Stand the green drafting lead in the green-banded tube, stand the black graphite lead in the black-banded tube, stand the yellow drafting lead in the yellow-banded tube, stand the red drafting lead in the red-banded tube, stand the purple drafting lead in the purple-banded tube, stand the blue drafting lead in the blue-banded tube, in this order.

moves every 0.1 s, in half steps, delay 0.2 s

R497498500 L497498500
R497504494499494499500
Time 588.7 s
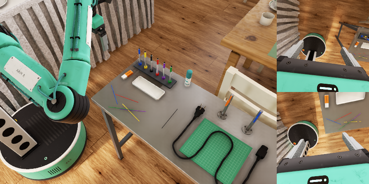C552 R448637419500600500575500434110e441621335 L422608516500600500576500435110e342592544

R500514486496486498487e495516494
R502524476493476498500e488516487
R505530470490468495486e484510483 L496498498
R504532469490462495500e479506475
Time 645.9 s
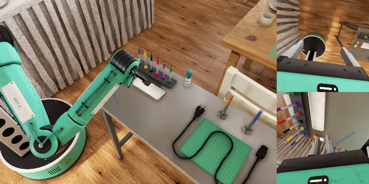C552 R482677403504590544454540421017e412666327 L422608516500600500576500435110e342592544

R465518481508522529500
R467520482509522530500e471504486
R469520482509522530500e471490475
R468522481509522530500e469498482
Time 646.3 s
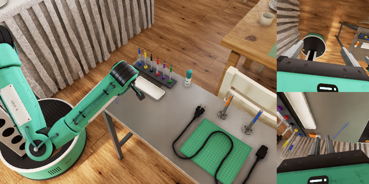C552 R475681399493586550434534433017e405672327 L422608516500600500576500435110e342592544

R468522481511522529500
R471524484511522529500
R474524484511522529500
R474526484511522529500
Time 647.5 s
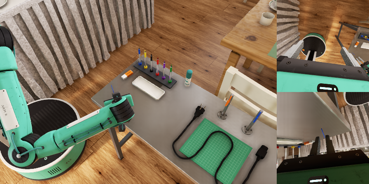C552 R463696392477567571405500469017e388679325 L422608516500600500576500435110e342592544

R497524497497500500500
R497524497
R499516499
R497508500
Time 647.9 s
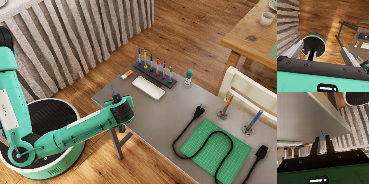C552 R463698391477567570405500468017e388679326 L422608516500600500576500435110e342592544

hold
R497502500500500500500
R497502500500500500483
hold
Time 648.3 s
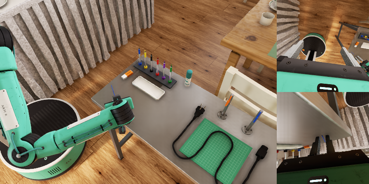C552 R463700391477568570405500468017e387680326 L422608516500600500576500435110e342592544

hold
hold
hold
hold
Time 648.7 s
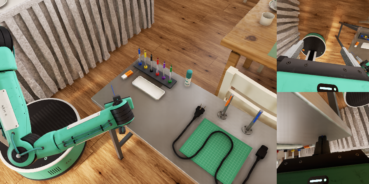C552 R463700391477567570405500468001e387680326 L422608516500600500576500435110e342592544

R497488503496500498500
R500472506493498496500
R501450513486496491500
R502436520478496488500
R506430527469496485500
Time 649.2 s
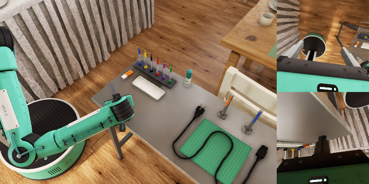C552 R463697392477570568405501468001e388679325 L422608516500600500576500435110e342592544

R512430533468496484500
R513434537467494482500
R513436540465494483500
R514438544464494482500
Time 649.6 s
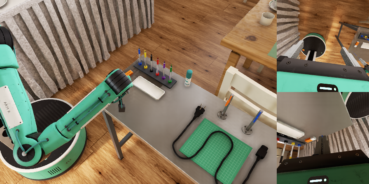C552 R466683398484585550407503464001e399669322 L422608516500600500576500435110e342592544

R516440546465496481500
R517442547467494482500
R518444549467494482500
R520446550467494482500
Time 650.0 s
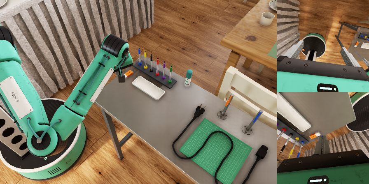C552 R469670408494597525409505459001e418653323 L422608516500600500576500435110e342592544

R520448550467496482500
R521450552465496483500
R521450554465494483500
R521452554467494482500e551340600
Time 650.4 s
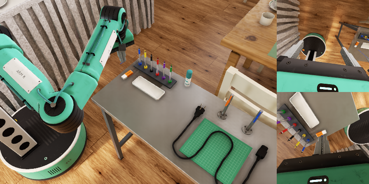C552 R474660419506600500411505455001e437625331 L422608516500600500576500435110e342592544

R522456556467494482500e541366613
R524460557467494482500e532384624
R527460560465494481500e523398632
R528466562465494481500
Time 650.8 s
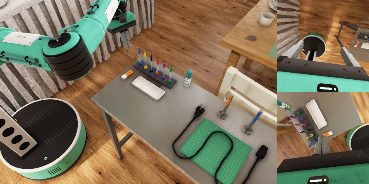C552 R479650431519595475414504450001e448590350 L422608516500600500576500435110e342592544

R527472563467494482500
R524480557471496484500
R520486547476496487500
R513492531483496491500
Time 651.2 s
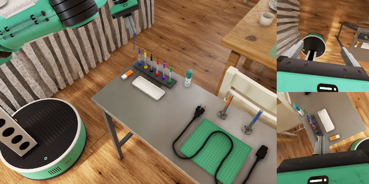C552 R485644445532582453416501446001e452572379 L422608517500600500576500435110e342592544

R506496521489496494500
R501498510
R498496504499500499500
hold
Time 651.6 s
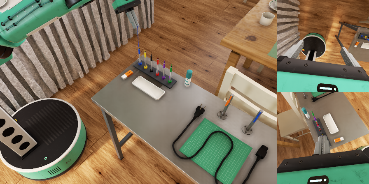C552 R488644451538574445418500443001e452568395 L422608516500600500576500435110e342592544

R497498500
hold
hold
R497498497
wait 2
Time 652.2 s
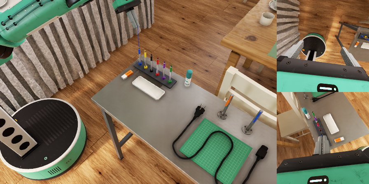C552 R488644452538574445417500444001e452568396 L422608516500600500576500435110e342592544

hold
R499500499
R499502496500500497500
R499504496
R497504497
R496508498
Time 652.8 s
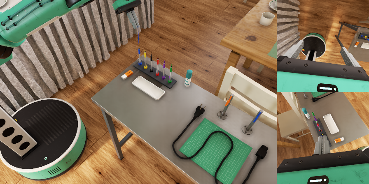C552 R489644451538574445417500444001e452568395 L422608516500600500576500435110e342592544

R496514498
R497522500
R497532500
R497544500
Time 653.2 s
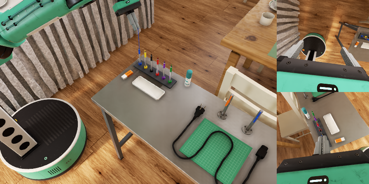C552 R489646451538574445417501444001e452569396 L422608516500600500576500435110e342592544

R497558500e515532519
R497566500e516538520
R497570497
R497560497
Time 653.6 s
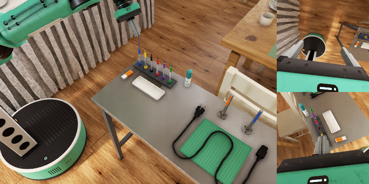C552 R489656451538574445417501444001e454573398 L422608516500600500576500435110e342592544

R497548500
R497530500
R497516500500500500516
R497506500
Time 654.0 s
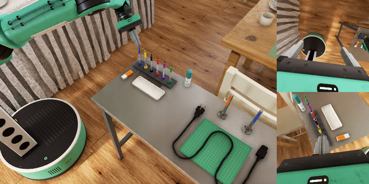C552 R489670451538574444417501444001e456579402 L422608516500600500576500435110e342592544

hold
hold
hold
hold
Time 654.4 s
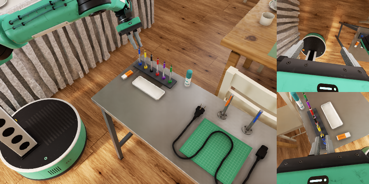C552 R489672451538574444417501444017e457580403 L422608516500600500576500435110e342592544

hold
R490458510
R481418524
R475396532
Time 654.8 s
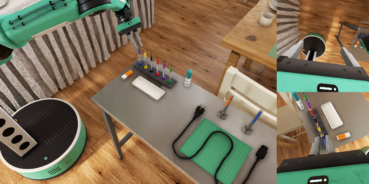C552 R489672451538574444417500444017e457580403 L422608516500600500576500435110e342592544

R474402533500500500540
R479422528500500500540
R487448518500500500540
R493474507500500500540e498498507
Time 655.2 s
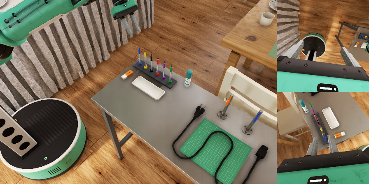C552 R484652457538574445418501443040e453571403 L421607516500600500576500435110e342592544

R496490501499500499540
hold
hold
hold
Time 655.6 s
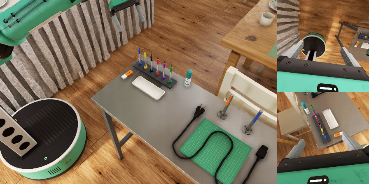C552 R483647459539574445417501444109e452568403 L422608516500600500576500435110e342592544

hold
hold
hold
hold
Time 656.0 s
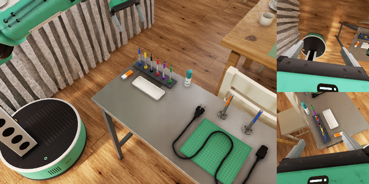C552 R483647459539574445417501444109e452568404 L422608516500600500576500435110e342592544

hold
hold
hold
hold
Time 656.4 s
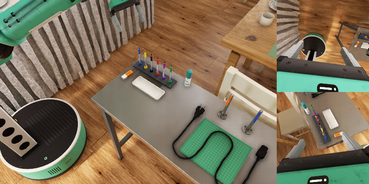C552 R483647459539574445417501444109e452568404 L422608516500600500576500435110e342592544

done
